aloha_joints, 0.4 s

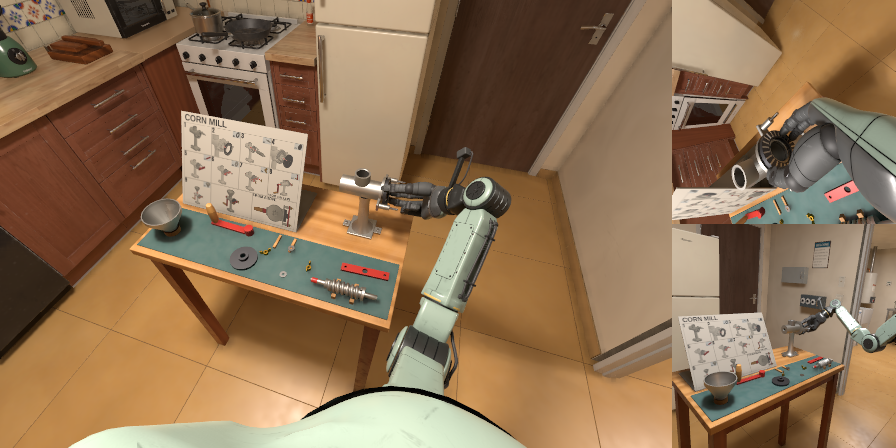R joints -1 32 92 46 -98 80, 690 229 176, -14 97 -21, 61 -9 -79, 64, tips 21 22 148, 30 103 150, 7 106 150, -13 52 67. Torso joints 585. Base. Head 31 49. Camera 96 41 739, 56 34 -75, 52 -85 0
[-0.024, 0.561, 1.603, 0.806, -1.710, 1.391, 0.55, 0.021, 0.022, 0.148, 0.030, 0.103, 0.150, 0.007, 0.106, 0.150, -0.013, 0.052, 0.067, 0.585, 0.000, 0.000, 0.000, 0.549, 0.851]

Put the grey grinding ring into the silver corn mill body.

[-0.018, 0.554, 1.581, 0.846, -1.684, 1.389, 0.43, 0.023, 0.054, 0.140, 0.030, 0.087, 0.149, 0.008, 0.088, 0.147, -0.013, 0.052, 0.067, 0.585, 0.000, 0.000, 0.000, 0.547, 0.852]
